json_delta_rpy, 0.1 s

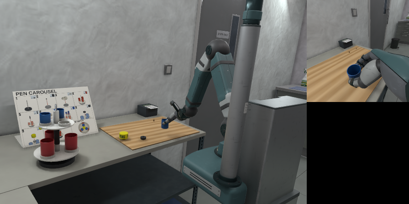R 601 -77 106, 62 41 -67, 55 -83 0, 39, tips 15 18 124, 21 72 125, 4 71 125. Camera -502 788 564, 80 -55 -24, -55 -83 7

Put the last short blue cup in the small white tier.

{"arm": {"position": {"x": -1.2, "y": 21.4, "z": 9.9}, "rotation": {"roll": -0.2, "pitch": -0.1, "yaw": 2.3}, "grip": 0.25, "thumb": {"thumb_x": 0.1, "thumb_y": 1.1, "thumb_z": 0.0}, "middle": {"middle_x": -0.2, "middle_y": -1.9, "middle_z": -0.9}}}
